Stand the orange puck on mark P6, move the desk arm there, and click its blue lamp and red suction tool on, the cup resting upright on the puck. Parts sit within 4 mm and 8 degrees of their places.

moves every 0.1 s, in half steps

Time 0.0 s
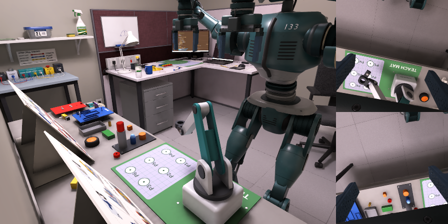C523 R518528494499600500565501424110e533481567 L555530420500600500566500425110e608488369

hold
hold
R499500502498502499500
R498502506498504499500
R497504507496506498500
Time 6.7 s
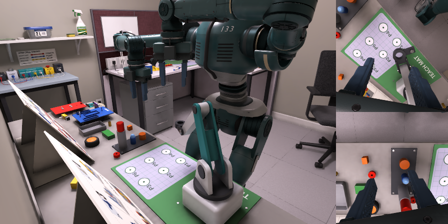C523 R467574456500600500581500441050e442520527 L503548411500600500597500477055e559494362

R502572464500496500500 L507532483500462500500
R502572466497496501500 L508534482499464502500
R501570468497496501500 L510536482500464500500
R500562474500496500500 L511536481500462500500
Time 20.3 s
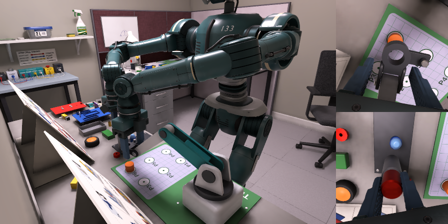C523 R450594430500600500583500445028e442530504 L470596389500600499555500583056e540520371

R502482501 L500478500
R502462501 L501452498
R500444500 L501426498
R500436500 L504414500
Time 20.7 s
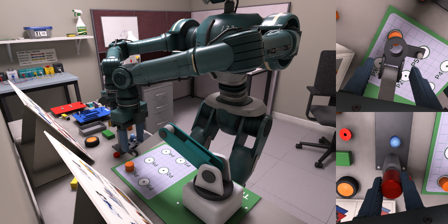C523 R450587430500600500583500445028e442527505 L470587389500600499555500583056e541516370

R500430500 L509414499
R500430500 L518424499e517450492
R499432497 L528434497500504500500e526458485
R501434494 L540440493500508500500e535464478
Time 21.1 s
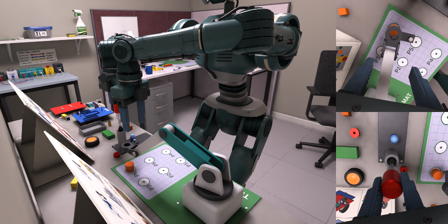C523 R450572430500600500583500445028e441521505 L474570388500600499556501583056e545506368

R505446483 L556452491501514498500
R509460469 L568458490500520500500
R513478454 L584462486500526500500
R517490440 L598464485498530499500
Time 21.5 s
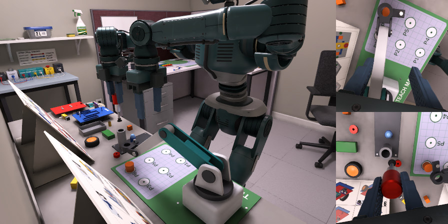C523 R451564424500600500583500445028e442517498 L487561386499600499566501575056e557501360

R522500424 L600464484499530497500
R524502414 L593470486501526498500
R523504416 L570478489501518498500
R521504426 L546486494501510498500
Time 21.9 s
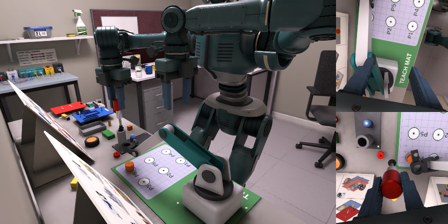C523 R456564408501600501583500445028e448517482 L506555384499600499579501561056e575499354

R514502447 L520492498
R508502466 L506498501501502498500
R503500484
hold
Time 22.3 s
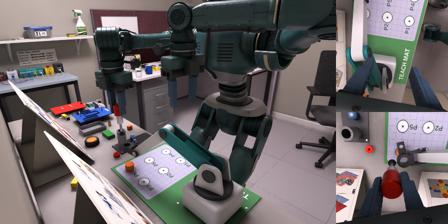C523 R458564400500600500583500445028e452516474 L509554384500600499580500560056e577499354

hold
hold
R509506489
R519512476502500501500
R523516471
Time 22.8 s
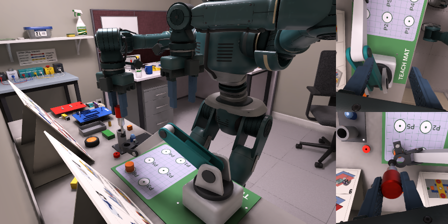C523 R460565397500600500583500445028e454517471 L509554384500600499580500560056e577499354

R521514476501500503500
R513514486
R506514492
R502510496
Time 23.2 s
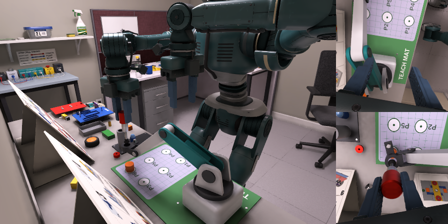C523 R463568394499600501583501445028e456518468 L509554384500600499580500560056e577499354

hold
hold
hold
R499504502
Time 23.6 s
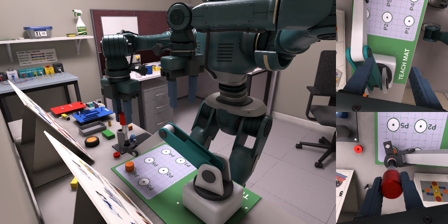C523 R463569394499600501583501445028e456518467 L509554384500600499580500560056e577499354

R499506502
R499512502
R500518500
R500528500
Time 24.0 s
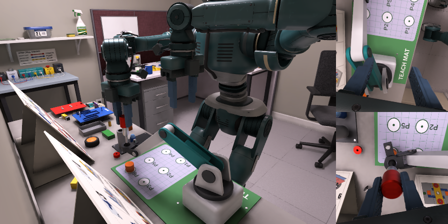C523 R463572394499600501583501445028e456519468 L509554384500600499580500560056e577499354

R498536499
R500544500
R500546500
R500544500
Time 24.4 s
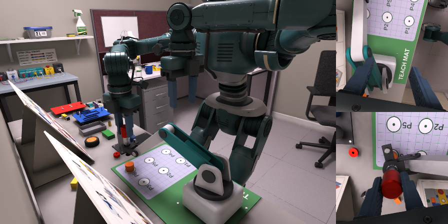C523 R463581394499600501583501445028e456524468 L509554384500600499580500560056e577499354

R500540500
R500532500
R500524500
R500516500
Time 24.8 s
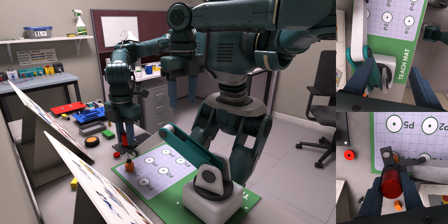C523 R463587394499600501583501445028e457527468 L509554384500600499580500560056e577499354

R500512500
R502510501
R501510503
R501512503499500497500
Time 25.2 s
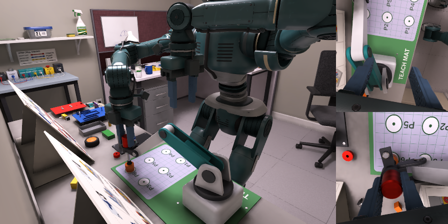C523 R463589394499600500583501445028e457528468 L509554384500600499580500560056e577499354

R501514503
R501510503500500500500
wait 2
R501506503
R501504503500500500515
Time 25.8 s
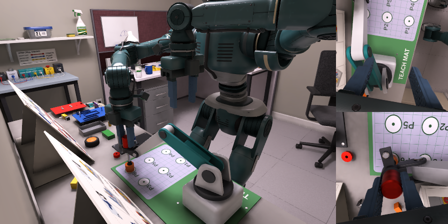C523 R463589394500600500583500445028e456528468 L509554384500600499580500560056e577499354

hold
hold
hold
R500496500
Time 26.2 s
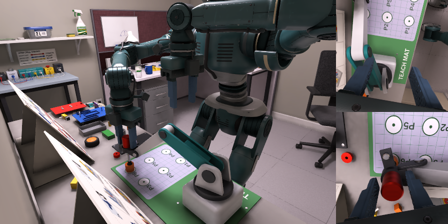C523 R463590394500600500583500445043e456529468 L509554384500600499580500560056e577499354

R500480500
R499462502
R498452510
R497452523
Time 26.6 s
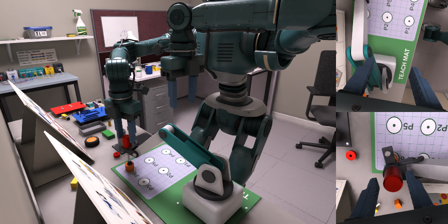C523 R463583395500600500583500445043e455525469 L509554384500600499580500560056e577499354

R496464540
R496480555
R494492576
R492500590
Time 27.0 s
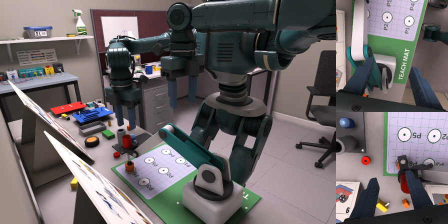C523 R462578406499600500583500445043e449523480 L509554384500600500580500560056e577499354

R492504599
R493506597
R492512584
R493522567
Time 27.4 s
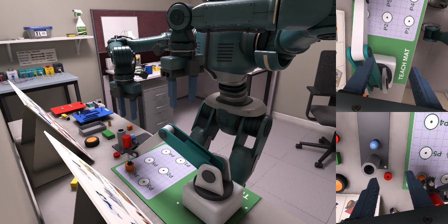C523 R460579425499600499583500445043e443524498 L509554384500600500580500560056e577499354

R496538550
R498552540
R497564532
R499568523
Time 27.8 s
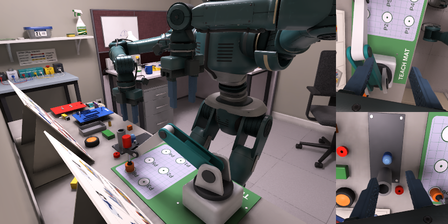C523 R460589434500600500583500445043e442528507 L509554384500600500580500560056e577499354

R499558517e502518512
R500540511
R498518504
hold
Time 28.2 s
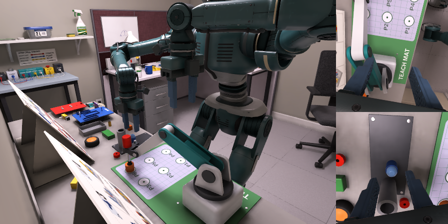C523 R459598437500600500583500445043e442531509 L509554384500600499580500560056e577499354

hold
hold
R500520500
R500540500
R500554500
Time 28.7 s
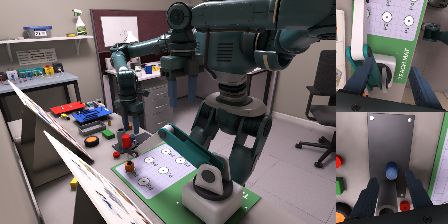C523 R459602437500600500583500445043e442533508 L509554384500600499580500560056e577499354

R500554500
R500544500
R500532500498500499500
R500516500
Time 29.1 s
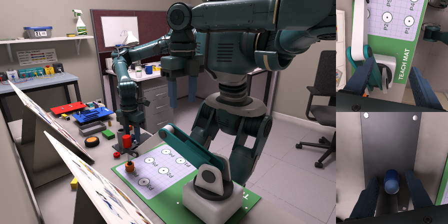C523 R459611437500600500583500445043e443537507 L509554384500600499580500560056e577499354

hold
hold
R500500500500500500470
hold
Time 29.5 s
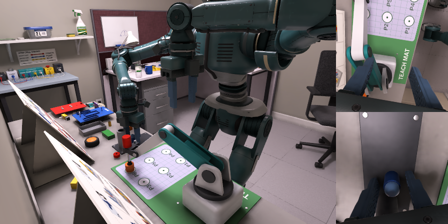C523 R459612437500600500583500445037e444538508 L509554384500600499580500560056e577499354

hold
hold
hold
hold
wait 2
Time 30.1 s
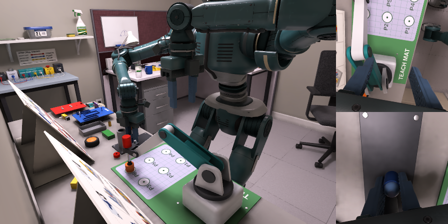C523 R459612437500600500583500445022e444538508 L509554384500600499580500560056e577499354

R500478500
R500454500
R498428499
R500416500
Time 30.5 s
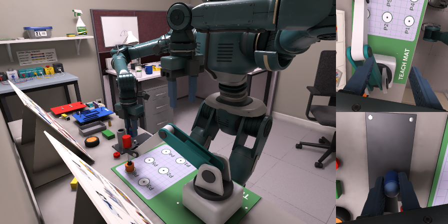C523 R459601437500600499583500445022e443534509 L509554384500600499580500560056e577499354

R500416496
R499430491
R500444480
R501454472
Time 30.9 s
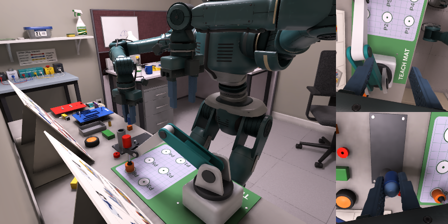C523 R459587434500600499583500445022e442528508 L509554384500600499580500560056e577499354

R501466461
R501476452
R503488436
R505494424
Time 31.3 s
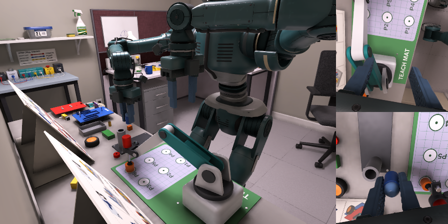C523 R460583423501600500583500445022e443526498 L509554384500600499580500560056e577499354

R503500416
R501500418
R501502433
R502500455
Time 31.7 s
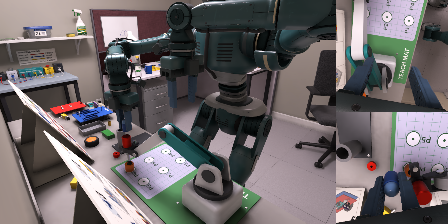C523 R460583408501600500583500445022e448526483 L509554384500600499580500560056e577499354

R500500480
hold
hold
hold
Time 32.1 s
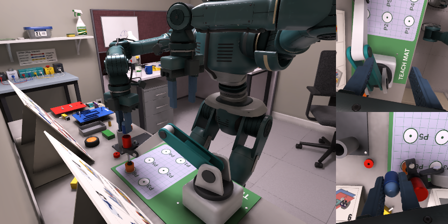C523 R460583406500600499583500445022e449526481 L509554384500600499580500560056e577499354

R518506488
R535510478
R541514476
R530514480
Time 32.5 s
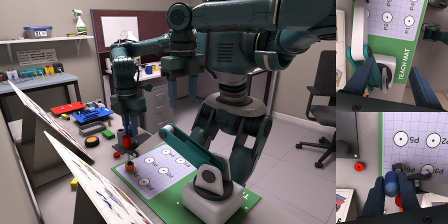C523 R466585402500600500583500445022e451527477 L509554384500600499580500560056e577499354

R518516488
R508518497
R503512499
hold
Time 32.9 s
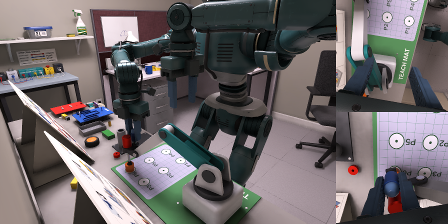C523 R468588401500600500583500445022e452528475 L509554384500600499580500560056e577499354

R500500500
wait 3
R500502500
R500504500
R500506500
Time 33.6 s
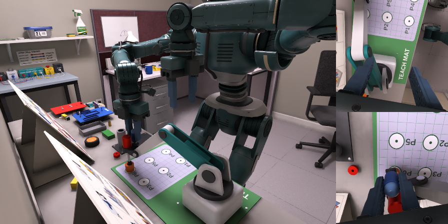C523 R468588401500600500583500445022e452529475 L509554384500600499580500560056e577499354

R500504500
R500504500
R500504500
R500506500
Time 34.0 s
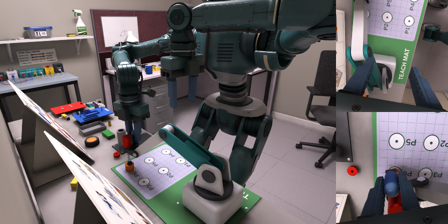C523 R468589401500600500583500445022e452529475 L509554384500600499580500560056e577499354

R500506500
R500506500
R500506500
R500506500
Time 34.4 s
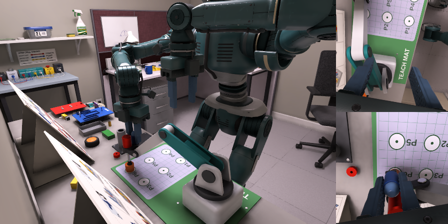C523 R468591401500600500583500445022e452530475 L509554384500600499580500560056e577499354

R500506500
hold
hold
R500500500500500500500
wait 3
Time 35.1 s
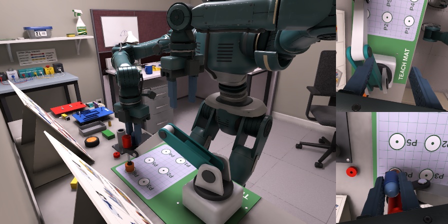C523 R468591402500600500583500445022e452530475 L509554384500600499580500560056e577499354

R500500500500500500521
hold
hold
hold
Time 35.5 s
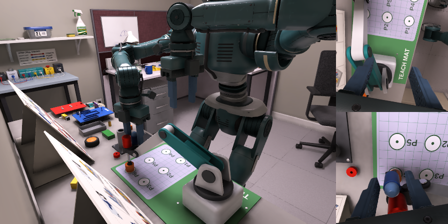C523 R468591402500600500583500445043e452530475 L509554384500600499580500560056e577499354

hold
hold
R500494500
R500478500501500498500
R500460500501500498540
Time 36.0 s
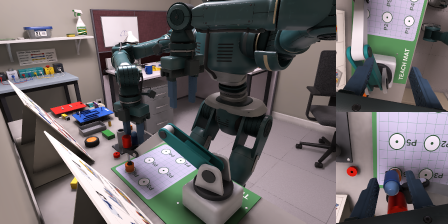C523 R468589402500600500583500445043e452529475 L509554384500600499580500560056e577499354

R499444502500500500540
R502436505500500500540
R503438514500500500537
R503448523
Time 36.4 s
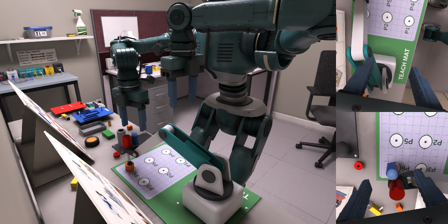C523 R468577403500600500583500445071e451523476 L509554384500600499580500560056e577499354

R504452532
R507456535
R506466531
R504476521
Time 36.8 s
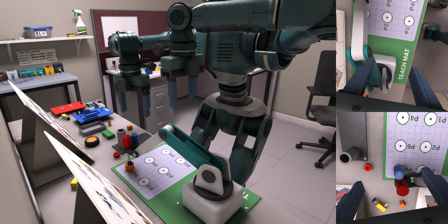C523 R469568409500600499583499445090e448519481 L509554384500600499580500560056e577499354

R502488512
hold
hold
hold
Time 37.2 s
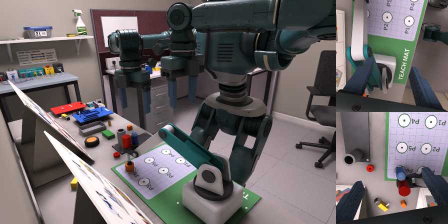C523 R470566411500600500583499445090e448518482 L509554384500600499580500560056e577499354

hold
hold
hold
hold
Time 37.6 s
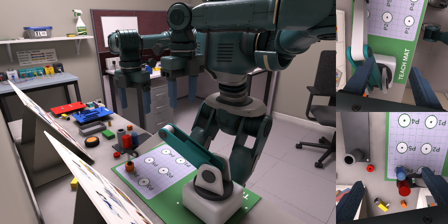C523 R470566411500600500583499445090e448518482 L509554384500600499580500560056e577499354

hold
hold
hold
hold
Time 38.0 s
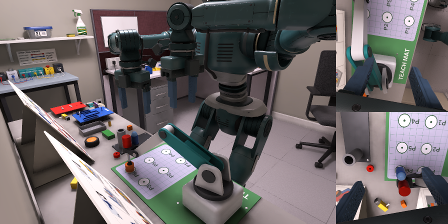C523 R470566411500600500583499445090e448518482 L509554384500600499580500560056e577499354

done
